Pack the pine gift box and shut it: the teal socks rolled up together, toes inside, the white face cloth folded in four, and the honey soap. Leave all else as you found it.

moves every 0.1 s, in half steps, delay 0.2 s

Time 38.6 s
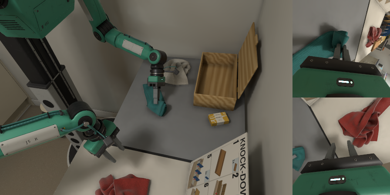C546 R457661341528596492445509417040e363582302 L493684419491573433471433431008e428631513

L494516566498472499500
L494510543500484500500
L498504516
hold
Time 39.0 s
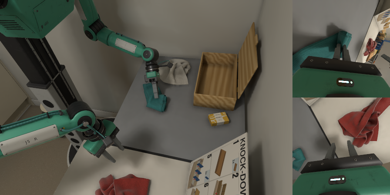C546 R457661341528596492445509417040e363582302 L493689432507572431488432428008e414632520

hold
hold
hold
hold
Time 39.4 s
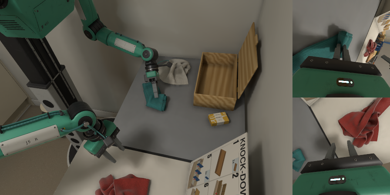C546 R458661341528596492445509417040e363582302 L493689433508572431489432427008e412632521

L499496502
hold
hold
hold
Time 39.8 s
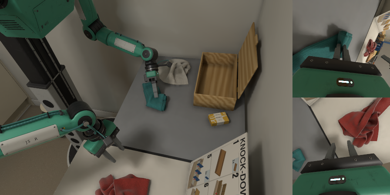C546 R457661341528596492445509417040e363582302 L493689433508572431489432427008e412632521

L499500502498500499530
hold
L498498503500500500500
hold
hold
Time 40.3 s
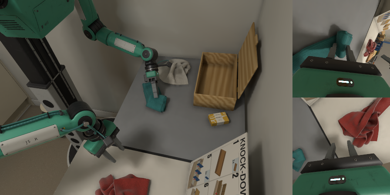C546 R457661341528596492445509417040e363582302 L493689433508572431489432428038e412632521

L499498502
L499486507
L498468519
L497458520507502501500e494498511
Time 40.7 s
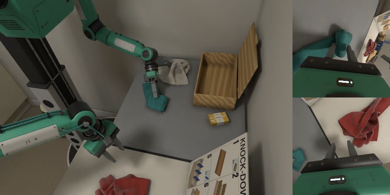C546 R457661341528596492445509417040e363582302 L493688433508572431489432427038e412632521

L496456512520504498500
L499464492538508494500
L504480472555512492500
L508496461566514491500
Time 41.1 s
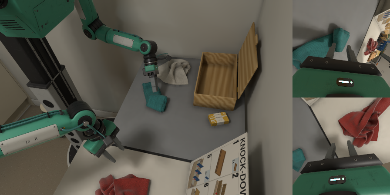C546 R457661341528596492445509417040e363582302 L492680436507579439486440421038e412631523

L509508459567514489500
L510514462567512489500
L508516463567512489500
L505510474552510492500
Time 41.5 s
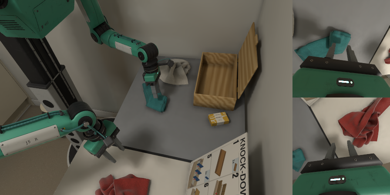C546 R458661341528596492445509417040e363582302 L494680427509597479475482405038e425632510

L503504490525506497500
L499500502506502499500
hold
hold
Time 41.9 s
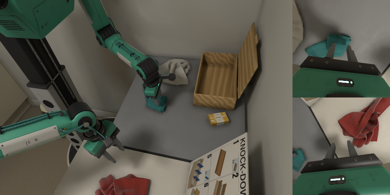C546 R458661341528596492445509417040e363582302 L496682422513599509470513406038e435629495

L485518503500514500500
L472536503500530500500
L467542507500536500500
L471540508498532499500
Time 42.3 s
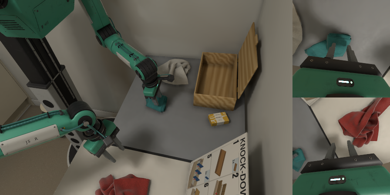C546 R457661341528596492445509417040e363582302 L494685423514599508463513408038e435629495

L478536506498522499500
L488530503500512500500
L496518502
hold
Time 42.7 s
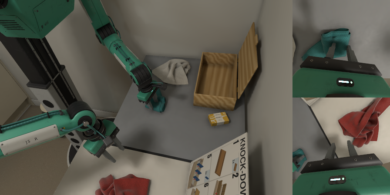C546 R457661341528596492445509417040e363582302 L489692423516599505446513417038e433630501

hold
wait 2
L496508505498500503490
L496508505498500503490
L496508505499500502490
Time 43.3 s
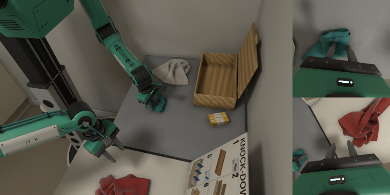C546 R457661341528596492445509417040e363582302 L489693423516599505445514418038e434630501

L496508505499498502490
L495508506499498502490
L495506506498500503490
L495504506495500503494
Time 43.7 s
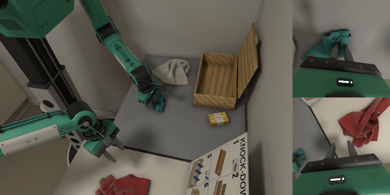C546 R457661341528596492445509417040e363582302 L489693424516599505445513418020e434630501

L497498508491496505495
L496480512476492514500
L496460515460486525500
L498446522449482529500
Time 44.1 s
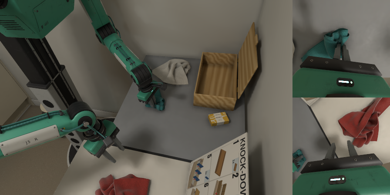C546 R457661341528596492445509417040e363582302 L488693424514599502445510417006e433631503

L497444526447480529500
L497452533445476525490
L498462539446472524500
L494476543452468519500
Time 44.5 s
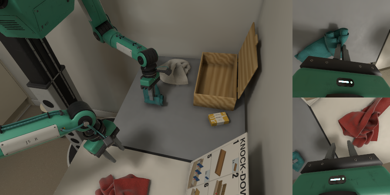C546 R457661341528596492445509417040e363582302 L488684428497596470457472414006e427632513

L492490549462464513500
L488508554472460506500
L486518557482456504500
L484524559489452501500
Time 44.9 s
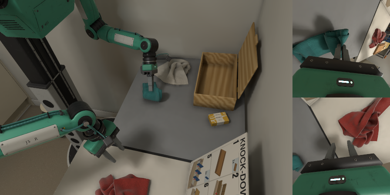C546 R457661341528596492445509417040e363582302 L487678437496579439481440423005e413631524

L486524563494450501500
L488524567497454500500
L487522569498458499500
L487520569500464500500
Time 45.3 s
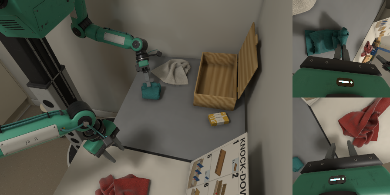C546 R457661341528596492445509417040e363582302 L484683449517573434508432427005e393628527

L488516564500474500500
L492508542500486500500
hold
hold
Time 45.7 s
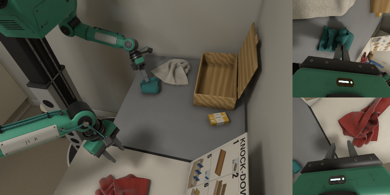C546 R457661341528596492445509417040e363582302 L481687463533573440526432432005e379624527

L500500500
hold
hold
L498500503500498500500
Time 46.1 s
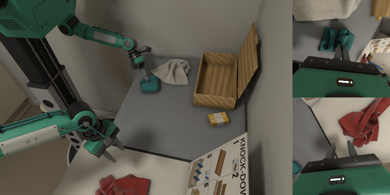C546 R458661341528596492445509417040e364582302 L481688465535573441527432432005e377623528

hold
L499498502500500500540
L499498502500500500540
L499498502500500500540
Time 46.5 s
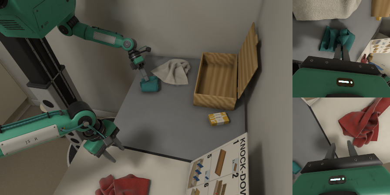C546 R457661341528596492445509417040e363582302 L481688465535573441527432432007e377623527

L499500502500500500540
L499500502500500500540
L496506505502500501528
hold
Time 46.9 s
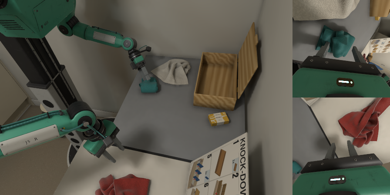C546 R457661341528596492445509417040e363582302 L481686464536572441527431432087e377623527

hold
L494518511
L489504517
L487488520
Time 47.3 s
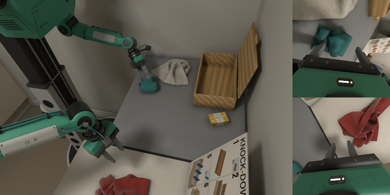C546 R457661341528596492445509417040e364582303 L481685464536573441527432432102e377623527

L486464517507502501500
L489448507519504502500e486498482
L498452486540508504500e506512447
L506466469555510505500e532524421
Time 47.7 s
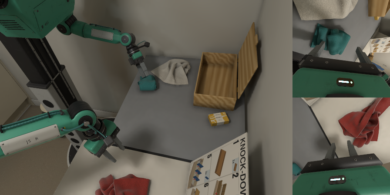C546 R458661341528596492445509417040e364582302 L479680467534576444527435429105e374622528

L512486461562510505500
L514502463563510507500
L513510464563510507500
L509508472555510505500
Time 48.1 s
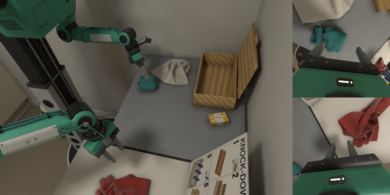C546 R457661341528596492445509417040e363582302 L481675461528593476523469408105e379626515

L505502487532506502500
L501500498
hold
hold
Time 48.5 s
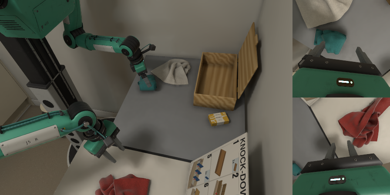C546 R458661341528596492445509417040e363582302 L483676455524597504519500402105e390629502

hold
hold
L500500500
L500500500
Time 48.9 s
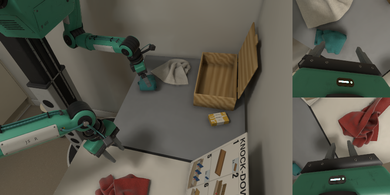C546 R457661341528596492445509417040e363582302 L483676456524597504519500402105e390629502

hold
hold
L497530520500514500505
L494560536500528500500
L491574547500532500500
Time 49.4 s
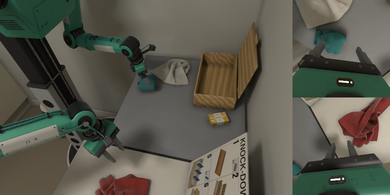C546 R457661341528596492445509417040e363582302 L483676455524597504519500402105e391629502

L492568542500530500500
L495556529500522500500
L497540513
L498522503498504499500
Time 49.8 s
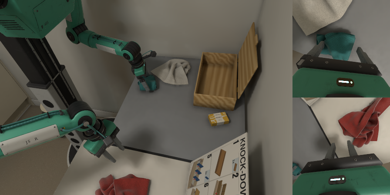C546 R457661341528596492445509417040e363582302 L482690463524597500498500400110e391630515

hold
hold
hold
hold
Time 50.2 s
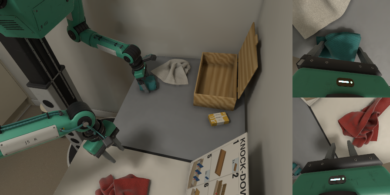C546 R457661341528596492445509417040e363582302 L481694465525597499492501400110e392629518

hold
L499508502496500502460
L498508503496500502460
L499508502494500501490
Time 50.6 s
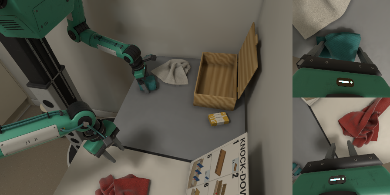C546 R457661341528596492445509417040e364582302 L482695465525597500492502400110e392629517

L497508500494500501490
L496508502497498500490
L497508500497500500490
L499510502496500502490
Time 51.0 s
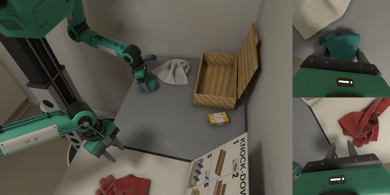C546 R457661341528596492445509417040e364582302 L482695465525597500492502400084e392630518

L497508500494500501490
L497508500494500501490
L497510498496500502490
L497510498496500502490
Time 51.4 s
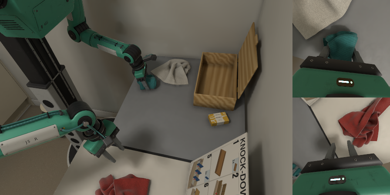C546 R457661341528596492445509417040e364582302 L482695465525597500492502400065e392629518

L497508498497500500490
L497508500497498500490
L497510500494498501490
L497510500494500501490
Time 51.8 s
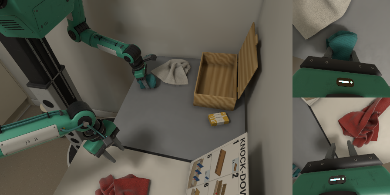C546 R457661341528596492445509417040e364582302 L482694465525597500492502400046e392630518

L497510500497500500490
L496510499499500502490
L496510499499500502490
L497510500496500502490
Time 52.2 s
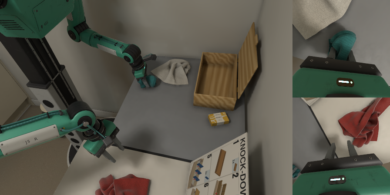C546 R457661341528596492445509417040e363582302 L482694465526597499492501400029e392629518

L497510500496500502490
L497510500497500500490
L497510500499500502490
L497510500499498502490
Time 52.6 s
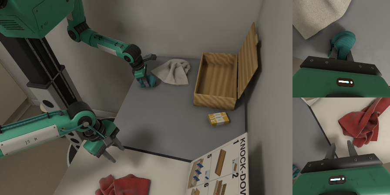C546 R457661341528596492445509417040e363582302 L482694465525597499492501400021e392629518

L497508500499498502490
L497502500
L501486498497500500500
R499496502 L508462499e508502503
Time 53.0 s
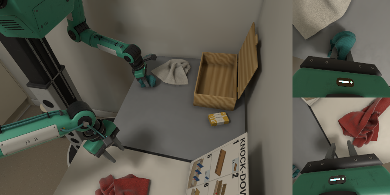C546 R457661341528596492445509417040e363582302 L482694465525597499493501400019e392629518

L517426498e516502500
R498496503 L521402496
L527398495500500500500
R499498504 L536408500500502500500
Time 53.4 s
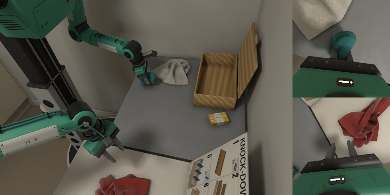C546 R457661341528596492445509417040e363582302 L484686464525597498492500400019e393630518

R503500510498498499500 L552422508501504498500
R511500524497492500500 L566442516501506498500
R526502554496484502500 L581460523498508499500
R542504579493476502500 L593474527500510497500
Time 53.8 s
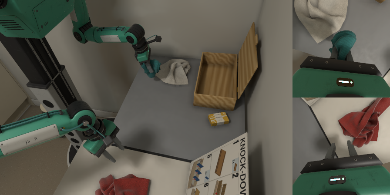C546 R458661341528596491446509416040e364582303 L492667464525597498491500400019e401631515

R550506595490470503500 L602482529500510497500
R553506600490468503500e578564546 L605486531500510497500
R552506602490468503500e584558548 L604486533498512496500
R552504599490468503500e585552554 L604486533498512496500
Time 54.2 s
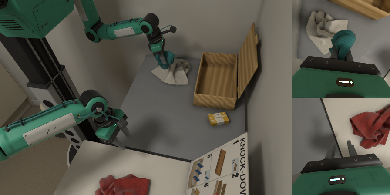C546 R466662356528596492460504408040e373594309 L511661469526596496485500401019e419632516

R552504599490468503500e586546559 L603486530498512496500
R545504589492472501500e578534553 L603488527500510497500
R525502553494484501500 L604492523500510497500
R508500516 L606496514500508497500
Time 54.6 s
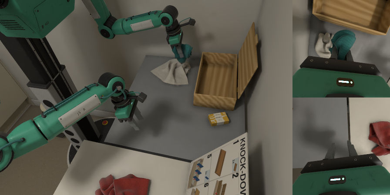C546 R476663374528596492480497402040e391605321 L531658475527596494478500402019e437629518

L605498506
L603504502
L598514498500502497500
L586528497
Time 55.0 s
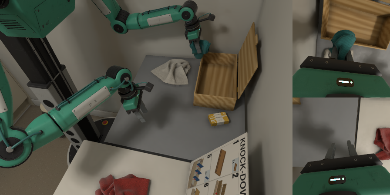C546 R481663384528595491490493401040e397607325 L556658479528596492472500404019e456623517

L565542498
L544556499
L522570497
L507580498
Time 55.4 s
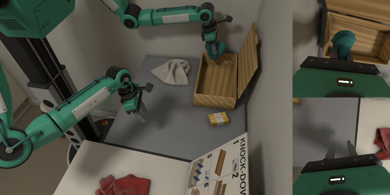C546 R481663384528595491490494401040e397607324 L575664479528596491472500404019e470615511

L498586499
L498582499
L497568500
L496548502
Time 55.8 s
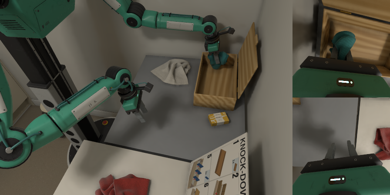C546 R481663384529595491490494401040e397607324 L579678478528595491472500404019e474613508

L497522500
hold
hold
hold
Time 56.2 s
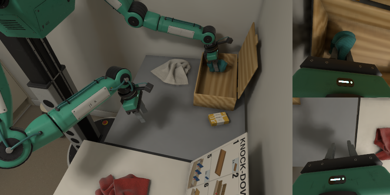C546 R481663384528595491490494401040e397607324 L579691478529595491472500404019e476611505

hold
hold
L496498499
hold
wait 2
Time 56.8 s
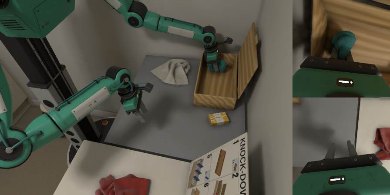C546 R481663384528595491490494401040e397607324 L579691478529595491472500404019e476611505

R499498502500500500516 L497498500500502500537
hold
R497498500
L499498502500500500500
L499494502
